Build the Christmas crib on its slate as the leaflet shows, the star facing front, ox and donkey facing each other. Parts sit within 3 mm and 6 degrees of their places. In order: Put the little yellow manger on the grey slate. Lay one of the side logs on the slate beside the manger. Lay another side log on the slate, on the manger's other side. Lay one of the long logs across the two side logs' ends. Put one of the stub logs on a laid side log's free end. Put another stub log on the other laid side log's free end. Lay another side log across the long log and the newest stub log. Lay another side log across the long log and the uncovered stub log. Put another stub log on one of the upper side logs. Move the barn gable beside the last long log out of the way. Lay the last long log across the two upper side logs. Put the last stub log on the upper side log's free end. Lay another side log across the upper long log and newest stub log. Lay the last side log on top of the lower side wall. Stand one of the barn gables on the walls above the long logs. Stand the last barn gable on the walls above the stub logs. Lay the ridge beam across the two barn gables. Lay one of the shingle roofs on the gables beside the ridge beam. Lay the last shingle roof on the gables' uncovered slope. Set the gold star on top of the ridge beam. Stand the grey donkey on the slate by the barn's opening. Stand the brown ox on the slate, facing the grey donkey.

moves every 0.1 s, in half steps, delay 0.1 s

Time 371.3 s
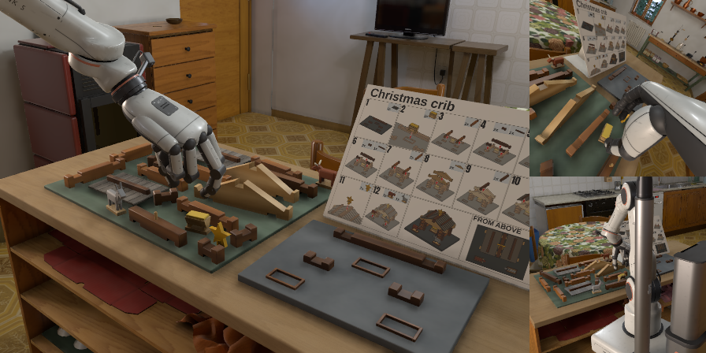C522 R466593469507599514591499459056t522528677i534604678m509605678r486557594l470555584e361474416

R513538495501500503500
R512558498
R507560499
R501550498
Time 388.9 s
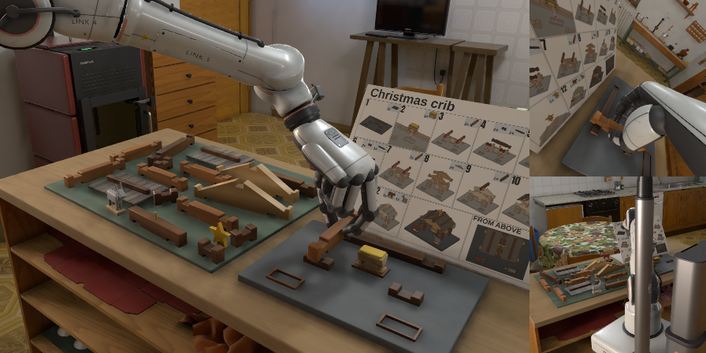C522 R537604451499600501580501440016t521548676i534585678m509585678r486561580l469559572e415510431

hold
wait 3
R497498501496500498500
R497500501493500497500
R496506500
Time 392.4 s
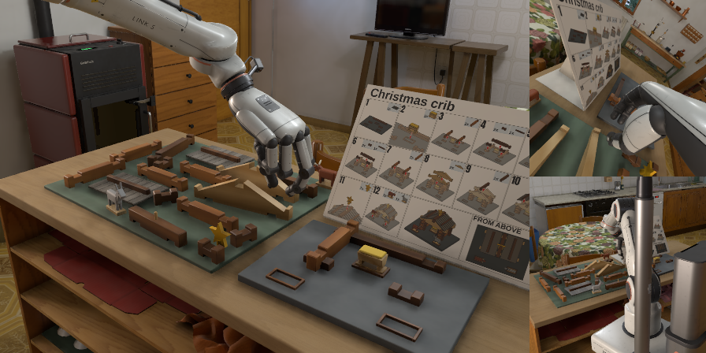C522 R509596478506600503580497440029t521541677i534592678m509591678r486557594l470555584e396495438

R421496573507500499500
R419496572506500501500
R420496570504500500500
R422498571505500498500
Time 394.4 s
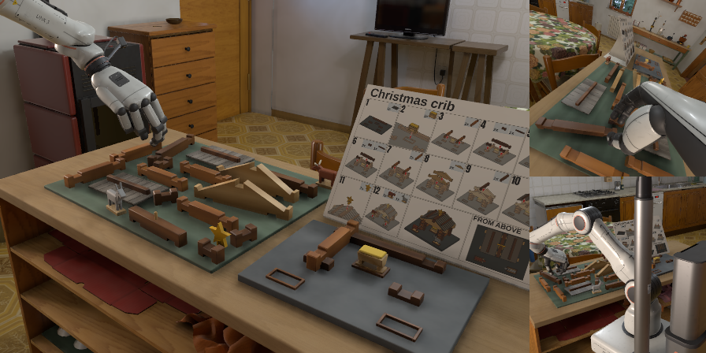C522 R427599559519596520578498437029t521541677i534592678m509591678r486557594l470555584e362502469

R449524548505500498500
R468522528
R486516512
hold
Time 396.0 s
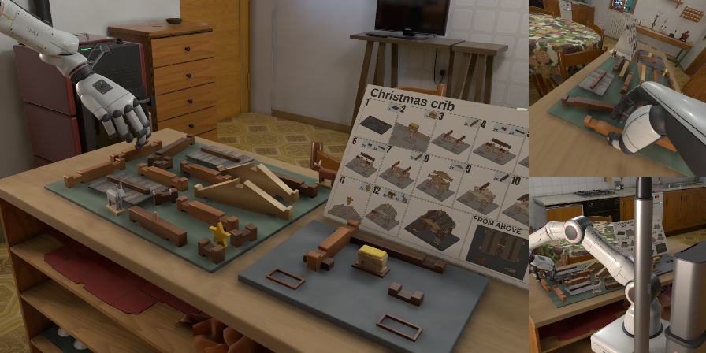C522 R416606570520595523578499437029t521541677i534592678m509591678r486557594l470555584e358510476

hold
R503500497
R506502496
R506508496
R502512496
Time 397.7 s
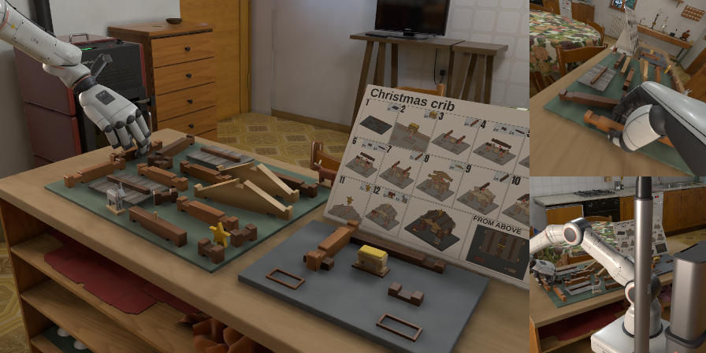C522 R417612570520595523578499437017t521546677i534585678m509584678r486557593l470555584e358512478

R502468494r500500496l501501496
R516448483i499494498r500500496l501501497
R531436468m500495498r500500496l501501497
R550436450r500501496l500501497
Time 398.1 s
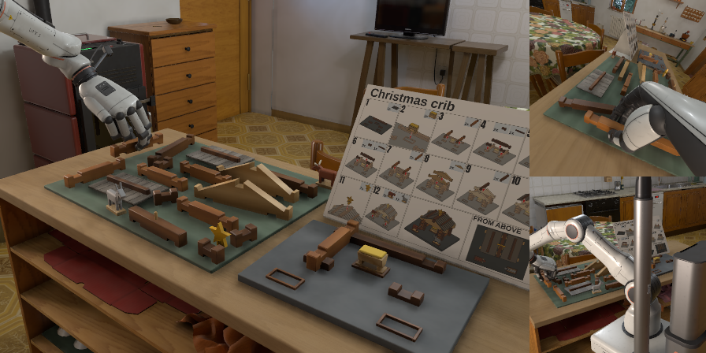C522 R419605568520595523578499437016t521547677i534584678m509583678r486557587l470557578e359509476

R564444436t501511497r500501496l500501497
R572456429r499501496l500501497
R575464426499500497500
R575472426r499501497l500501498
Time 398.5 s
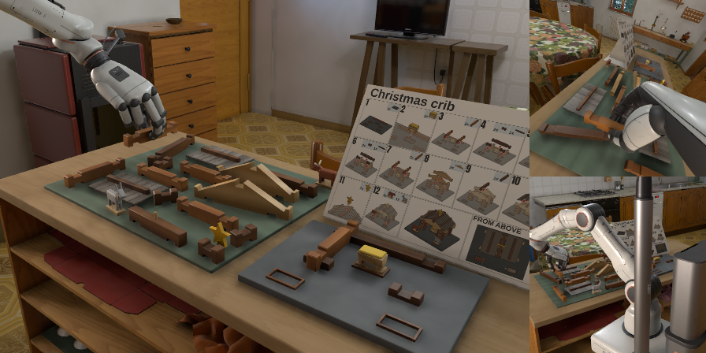C522 R433594554520595524578499438016t521547677i534584678m509583678r486558582l470558574e363497465

R575476426
R576480424
R577482422498500499500r500502499l500500499
R577486422497500497500
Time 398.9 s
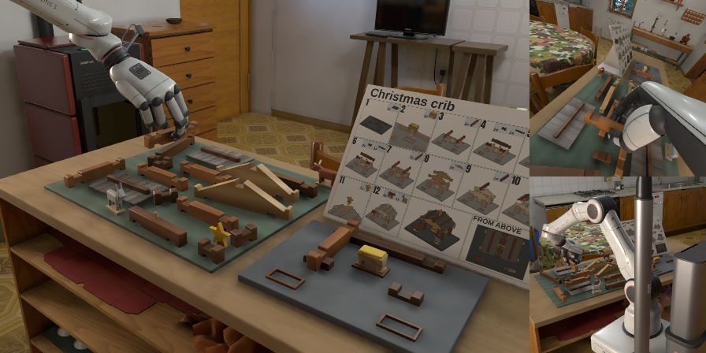C522 R449589538520595524579499438016t521547677i534584678m509583678r486559580l469559573e367490454

R577488422
R579490423
R578490425
R576492424499500497500
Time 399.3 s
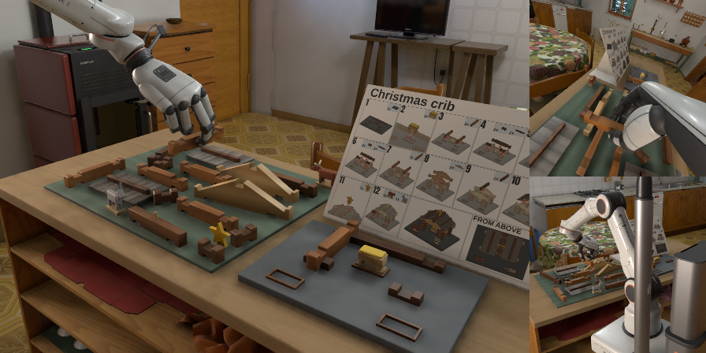C522 R466587521521595523579498438016t521547677i534584678m509583678r486560580l469559572e371486445

R577494422
R577494422499500497500
R576498424
R576498424497500497500
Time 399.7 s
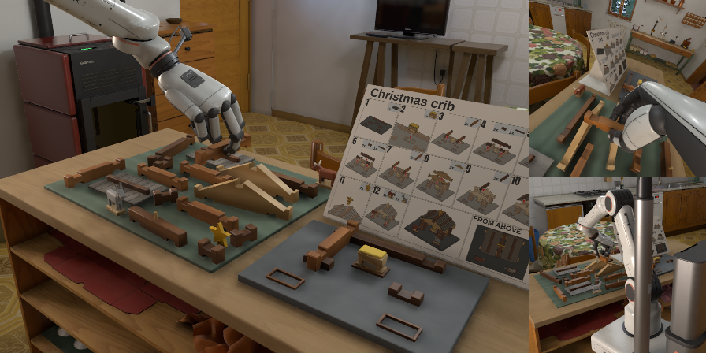C522 R482587505521595523579497439016t521547677i534584678m509583678r486561580l469559572e376484438

R576498424
R576500424
R576500424
R577502422
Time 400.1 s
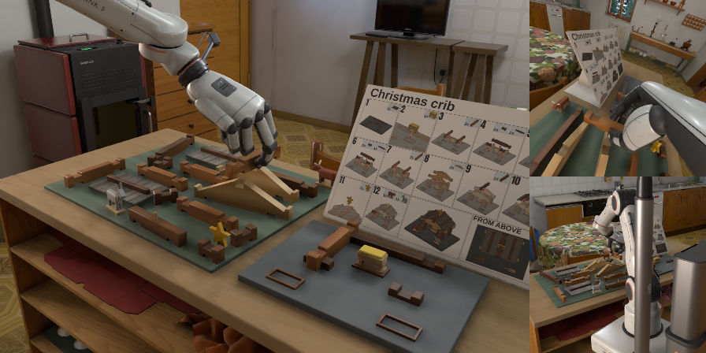C522 R499587488521595522580496440016t521547677i534584678m509583678r486561580l469559572e381484433

R576504424500500496500
R578504425498500495500
R576504424
R576506424
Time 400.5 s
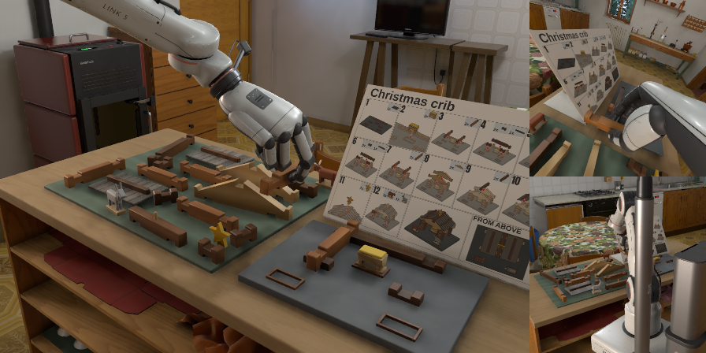C522 R516588472522595521580495440016t521547677i534584678m509583678r486561580l469559572e389486429

R576508424499500497500
R576508424
R576510424
R578512425500500496500
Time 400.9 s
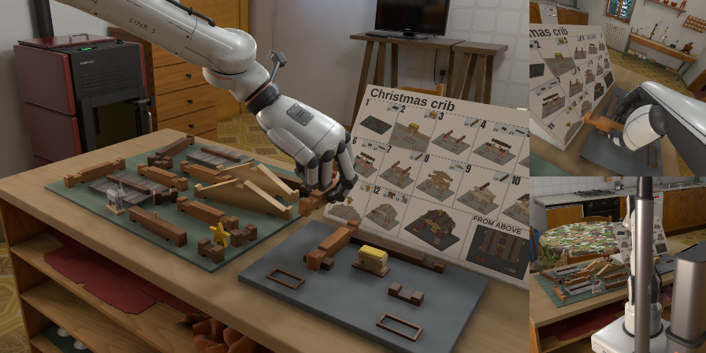C522 R532591455522595521580495440016t521547677i534584678m509583678r486561580l469559572e398491425

R575514426
R576516424498500495500
R575518426
R572524429
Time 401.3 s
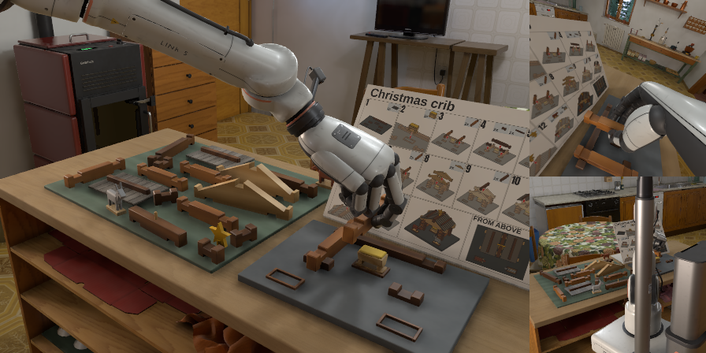C522 R549595439522595521581494441016t521547677i534584678m509583678r486561580l469559572e409499420

R571528430
R563534440
R548536453
R526532474
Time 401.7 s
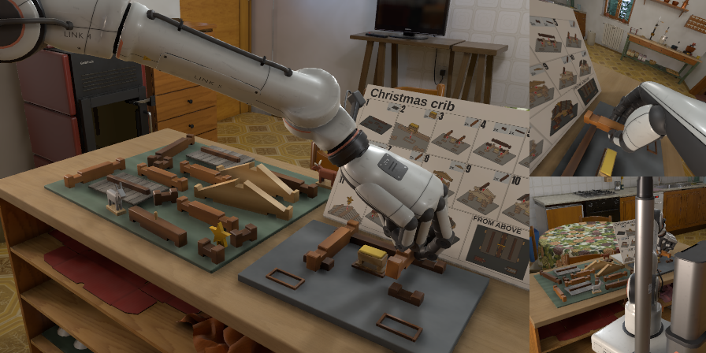C522 R563602424522595521581494441016t521547677i534584678m509583678r486561580l469559572e420511415

R508520491
R499508502
R498502504499500497500
hold
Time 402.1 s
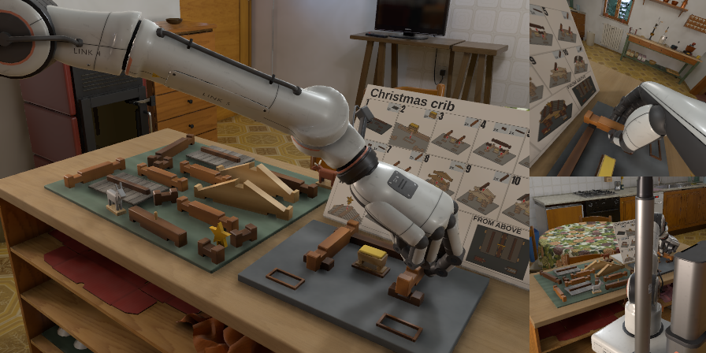C522 R565606422523595521580493441016t521547677i534584678m509583678r486561580l469559572e423516414

hold
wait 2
R496498500
R495498502
hold
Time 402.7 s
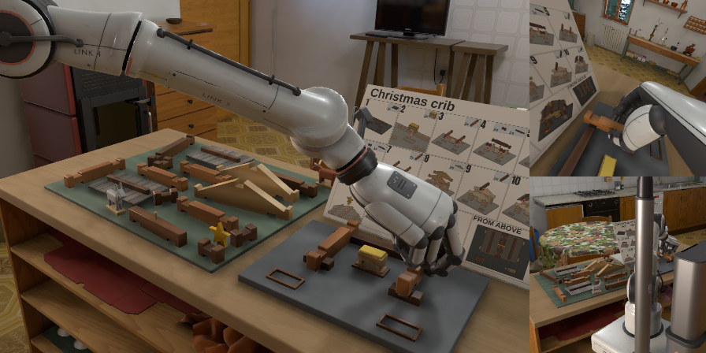C522 R565606422524595520580492441016t521547677i534584678m509583678r486561580l469559572e423516414

hold
R498496499
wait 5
R498504499
R499510497502500501500
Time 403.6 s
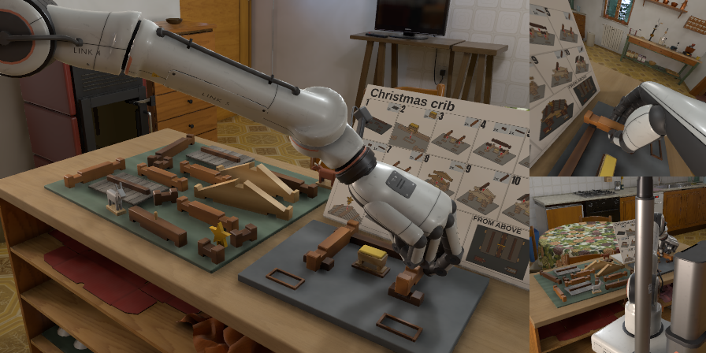C522 R565606423524595520580492441016t521547677i534584678m509583678r486561580l469559572e423516414

R499514497t500510497r500501499
R498510499503500499500
R497510501
R498512499t500508498i500497499m500496499
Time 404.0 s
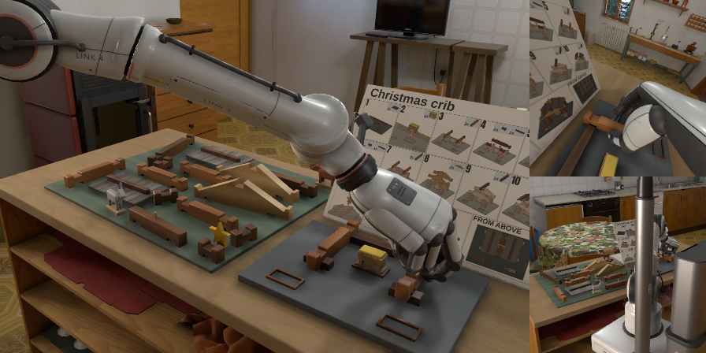C522 R565609423524595522580493441016t521547676i534584678m509583678r486561579l469559572e424517414

R498508499t500503500i500499500m500499500
R496504498t500499500i500501500m500501500
Rt500499500i500501500
Rt500498500i500502500m500502500
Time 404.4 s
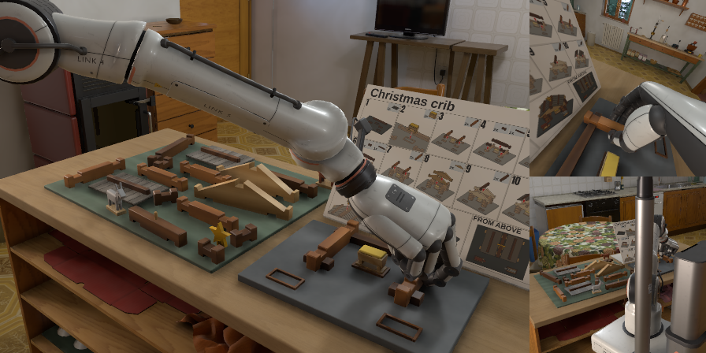C522 R565611423524595522580493441018t521546677i534585678m509584678r486561579l469559572e424518414

Rt500498500i500503500m500503500
Rt500495500i500506500m500507500r500499502l500499502
Rt501495500i500507500m500508500
Rr500497508l501497507
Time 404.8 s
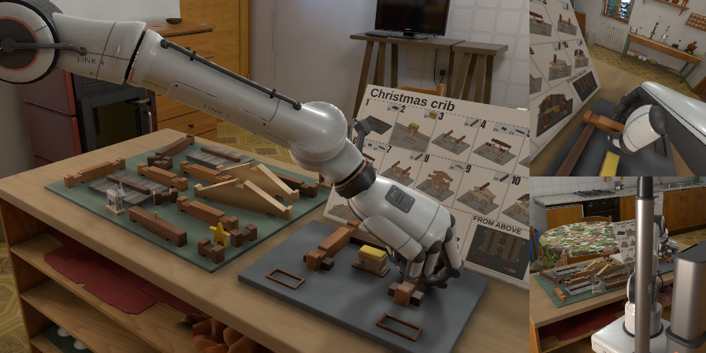C522 R565611422524595522580493441025t520542677i534589678m509588678r486561580l469559572e424518414

Rr500498505l501499504
R498494499r500496506l501498507
R497484501r500497505l501499506
R497470501l501499505
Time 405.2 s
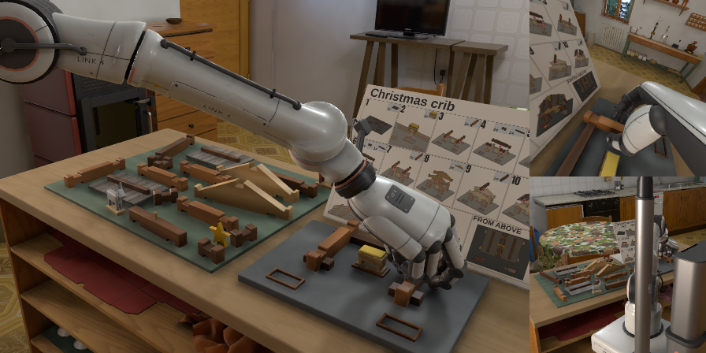C522 R565611422524595522580493441033t521539677i534594678m509594678r486557587l469556579e424518414

R495460502r500500502
R491456507t500501500i500499500m500499500r500502503
R473460528499498502500t500505499i500497499m500497499r500502502
R454464552t500502500i500498500m500498500r500501502l500500501
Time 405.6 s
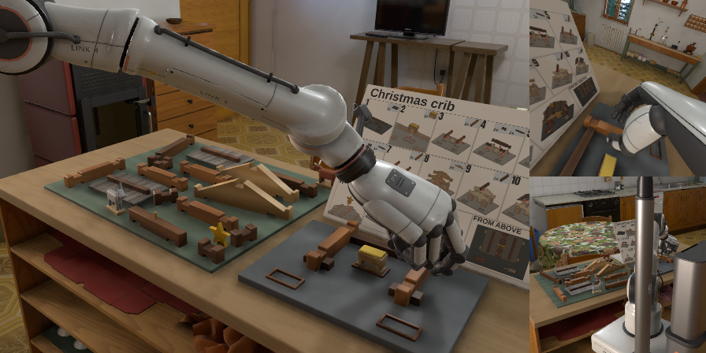C522 R565604423524595522580493441033t521539677i534593678m509594678r486556592l470555584e422514414

R440470568497498501500m500499500
R435480576497496503500
R433488580498496504500
R433490580498496504500
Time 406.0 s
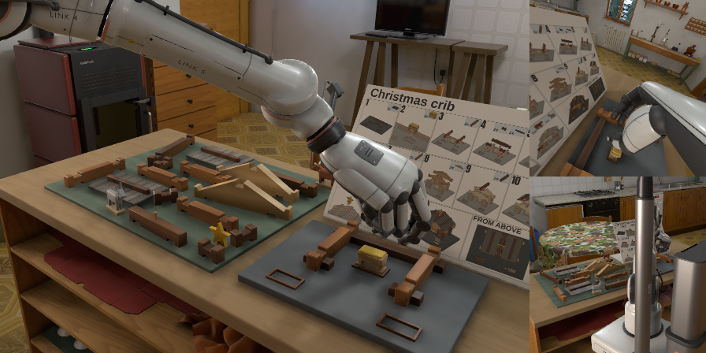C522 R553598437523595521581493442029t521541677i534591678m509592678r486557594l469555585e414504419

R431490579498496504500
R431492579500496504500
R431494579500496504500
R431494579498496506500
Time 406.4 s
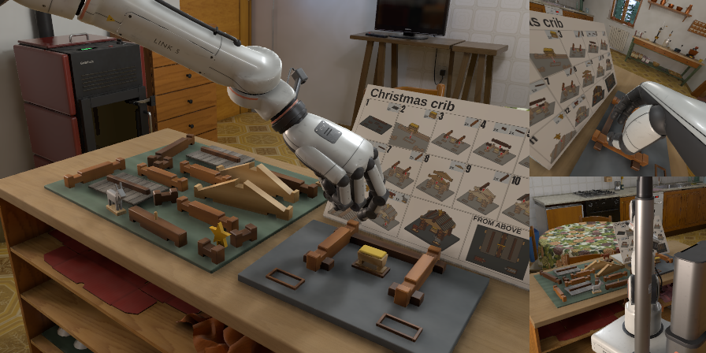C522 R539596454521595521583493444029t521541677i534591678m509592678r486557594l469555585e405497425

R431494579498496506500
R431496579498494504500
R431496579498494504500
R431496579
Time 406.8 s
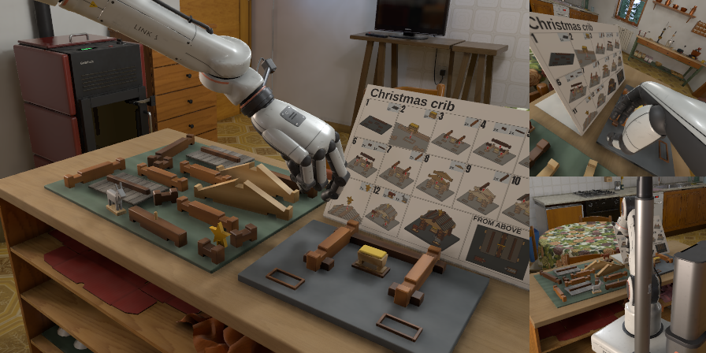C522 R525595472519596520585494447029t521541677i534591678m509592678r486557594l469555585e398493431

R431498579500496504500
R430500581500496504500
R433498580498496504500
R431498579498496504500
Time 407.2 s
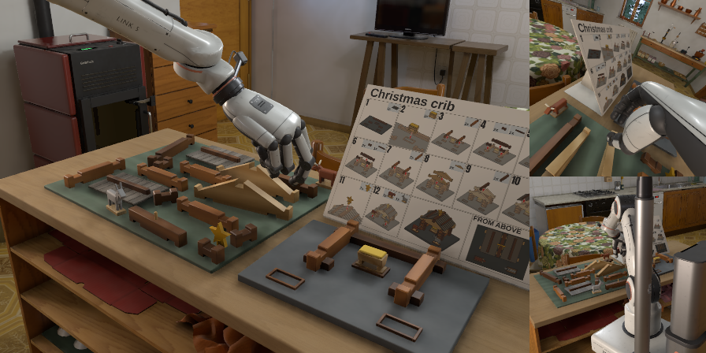C522 R511595489517597519586495449029t521541677i534591678m509592678r486557594l469555585e392491436

R431498579498496504500
R431500579498494504500
R434502578
R434500578500496504500
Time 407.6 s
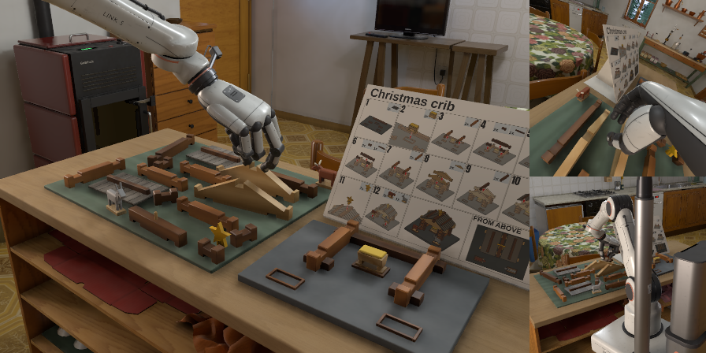C522 R496595507515597518587496452029t521541677i534591678m509592678r486557594l469555585e387491443

R433500580498496504500
R431502579498494504500
R431504579
R435502576498496504500
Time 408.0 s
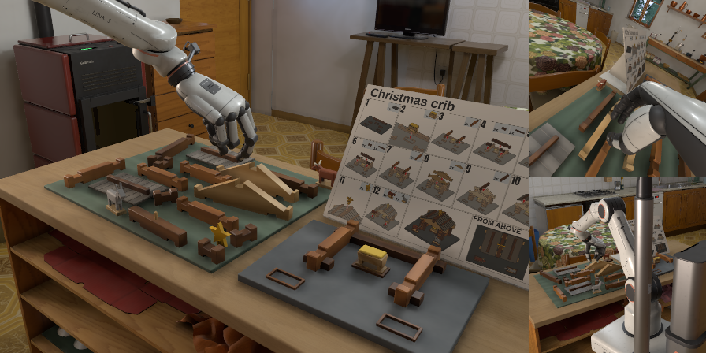C522 R482596524513598517589497454029t521541677i534591678m509592678r486557594l469555585e383494450

R434504578498496504500
R433506580498496504500
R434506578499496502500
R434506578501494503500
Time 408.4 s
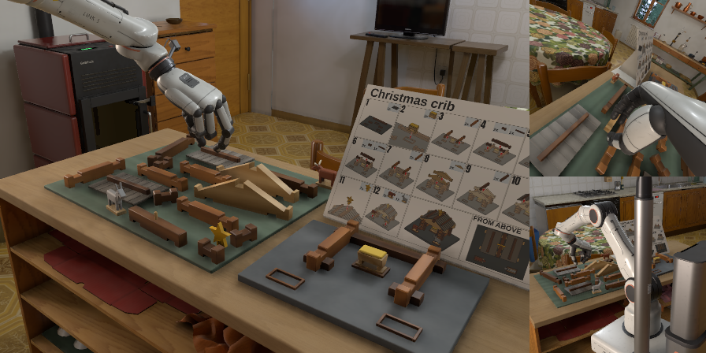C522 R468597541511598516590497456029t521541677i534591678m509592678r486557594l469555585e379498459

R434508578500494504500
R435512576498496504500
R435514576499496502500
R435516575499496502500
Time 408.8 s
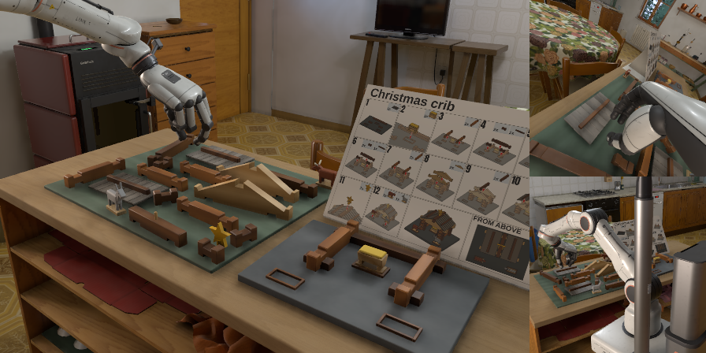C522 R456599557508599515591498459029t521541677i534591678m509592678r486557594l469555585e375506469

R444520565501496503500
R456524553501496503500
R473520532
R487514514
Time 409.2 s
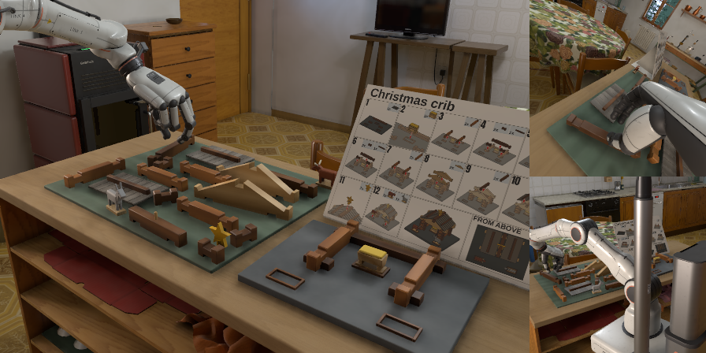C522 R442604574507599514592499461029t521541677i534591678m509592678r486557594l469555585e371517478

R497506503
hold
hold
hold
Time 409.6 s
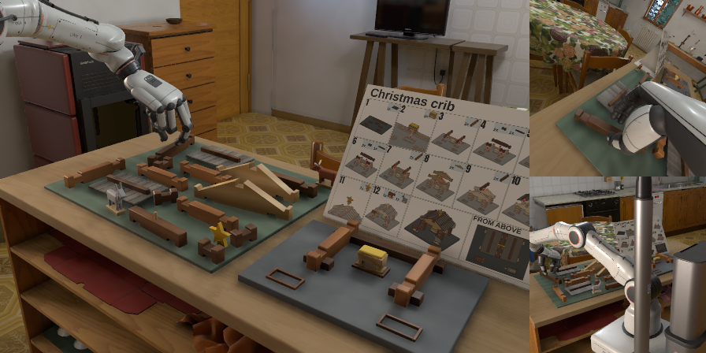C522 R440606576507599514592499461029t521541677i534591678m509592678r486557594l469555585e371519479

hold
R502498496
R502498494
hold
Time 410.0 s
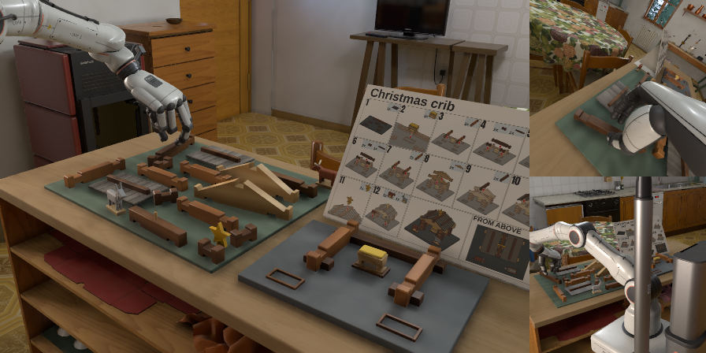C522 R440606576507599514592499461029t521541677i534591678m509592678r486557594l469555585e371519479

hold
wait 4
R500506500
R500514500
R498518499
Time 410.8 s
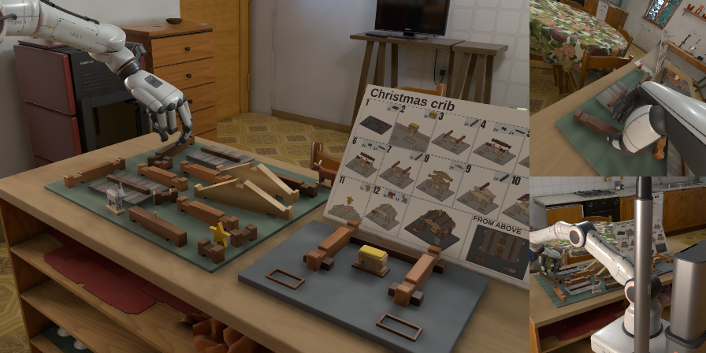C522 R440606575507599514592499461029t521541677i534591678m509592678r486557594l469555585e371519479

R498514499
R499514497
R501516498t500503500i500497500m500497500
R501512498t500505500i500494500m500494500
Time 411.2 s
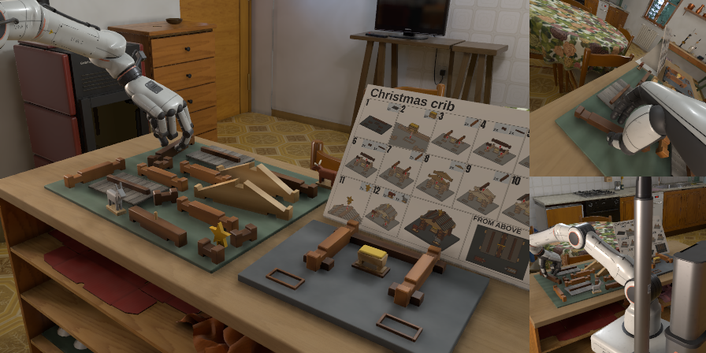C522 R440610576507599514592499461029t521541677i534591678m509592678r486557594l469555585e371521480

R501506498t500505500i500494500
R499500497500500500500t500505500i500494500m500494500
Rt500500499i500494500m500494500
Rt500499500i500499500m500498500
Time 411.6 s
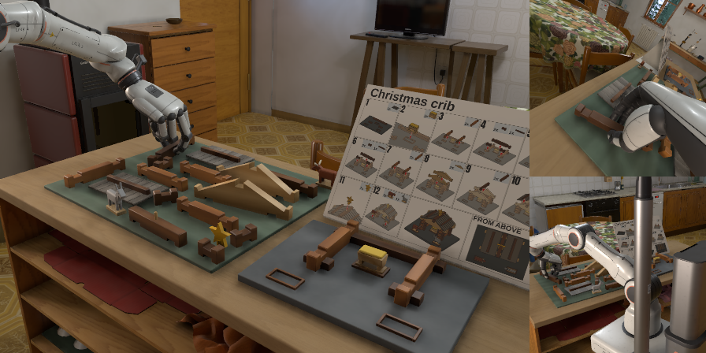C522 R440612576506599514592499461018t522546677i534585679m509586678r486557594l469555585e371521480

Rt500506499i499498499m500499499r500500499l501500499
R501496498t501511497i499498498m500499498r500501496l501501497
R502488496t501513497i499495498m500496498r500500496l501501496
R501474494500498500500r500500496l501501496
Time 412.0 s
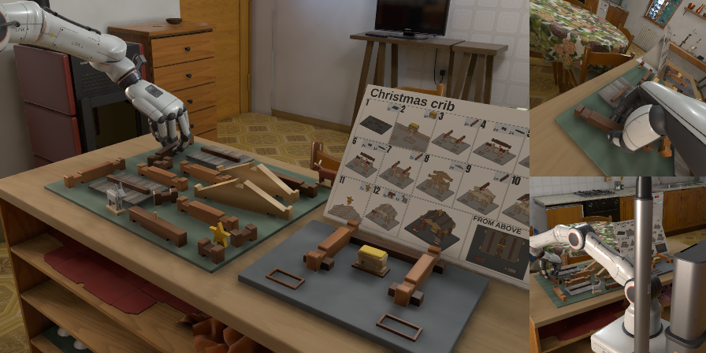C522 R440612576506599514592499461016t521547677i534584678m509585678r486557592l470556583e371522480

R497454486500492500500t501510498m499495498r500500496l501501496
R495438476500484500500r500500496
R492434462500476500500r499501496l500501497
R490438452500470500500t501510497r499501496l500500497
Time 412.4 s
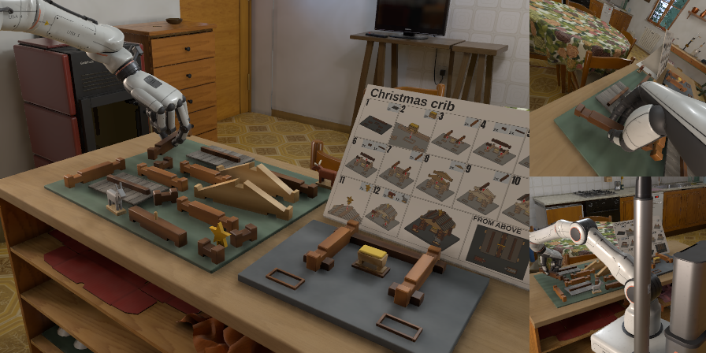C522 R439604573506599514594499467016t521547677i534584678m509585678r486557587l470557578e370513476

R488448447499468502500r500501496l500501497
R489454445499468502500
R489460445499468502500r500501497l500501497
R487464444500466500500
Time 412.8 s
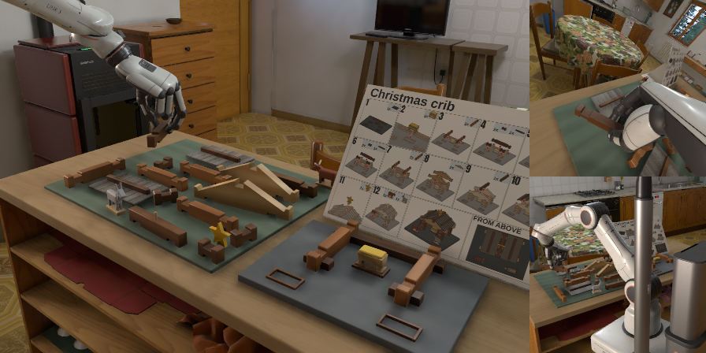C522 R437594564502599515599500488016t521547677i534584678m509585678r486558582l470558575e367495460

R488466441500466500500r499502498l500501498
R488468441499468502500
R487470438499468502500
R486474435499468502500r500502499
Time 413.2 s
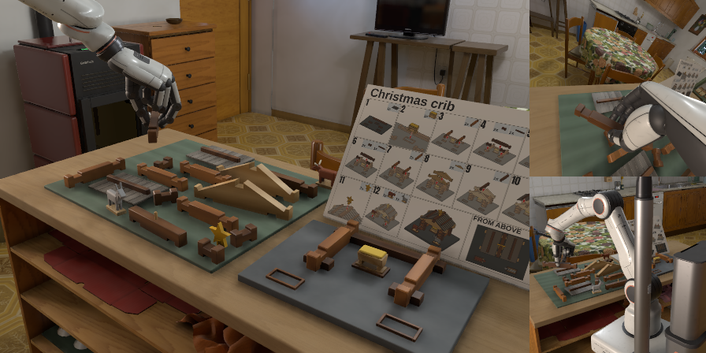C522 R434586551498599515599500516016t521547677i534584678m509585678r486560580l469560572e364483444

R487480434499472502500
R487488440501478503500
R490496457501486503500
R494498473500494500500
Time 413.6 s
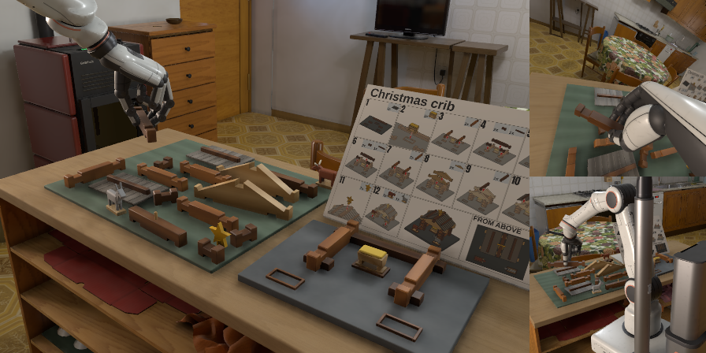C522 R431582539494599514594500535016t521547677i534584678m509585678r486561579l469560572e360476429

hold
hold
R501500498
R499500497499500502500
